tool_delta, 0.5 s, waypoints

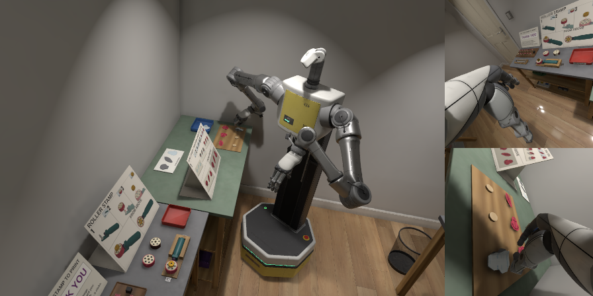R 211 1216 2066, -34 92 20, -77 -15 -61, 7, tips 17 34 122, 19 67 123, 7 47 80, -11 43 71. L 323 878 1030, 0 100 0, 72 0 69, 104, tips 9 10 133, 25 -112 135, 6 -113 135, -11 -113 131. Base. Camera 1273, 4 57 82, 100 -8 0

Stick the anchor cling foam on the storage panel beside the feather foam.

R508497516499498499499t500500500i500500500m500500500r500500500 L500500500500500500500 B500500500
